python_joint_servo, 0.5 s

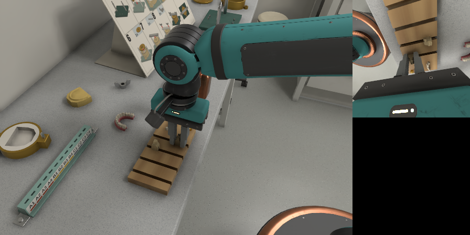R joints 1 -8 115 0 73 90, 559 -6 34, 0 0 -100, 100 -2 0, 14. Camera 430 401 522, 23 -68 -70, -94 -34 3
arm.servo_j([0.014, -0.146, 2.011, 0.002, 1.276, 1.574])
arm.gripper.move(0.014)

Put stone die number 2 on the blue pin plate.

arm.servo_j([0.032, -0.151, 1.924, 0.002, 1.370, 1.634])
arm.gripper.move(0.008)
